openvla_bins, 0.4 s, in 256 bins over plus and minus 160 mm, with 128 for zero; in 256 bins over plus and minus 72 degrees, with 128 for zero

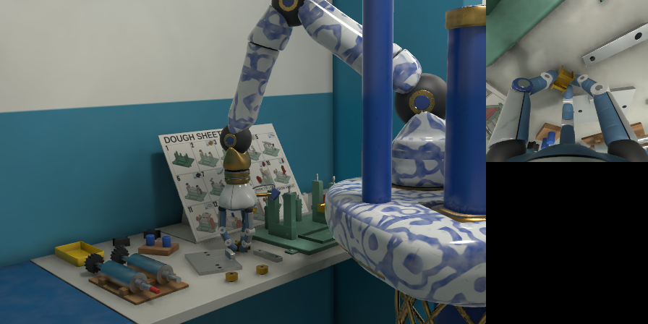R -8 194 1307, 3 99 16, -35 16 -92, 20, tips 0 -26 150, 10 9 150, -11 9 150. Base. Camera 407, -3 -99 -15

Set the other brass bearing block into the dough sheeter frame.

134 72 125 128 133 129 10 128 128 128 128 128 128 128 128 128 128 128 128
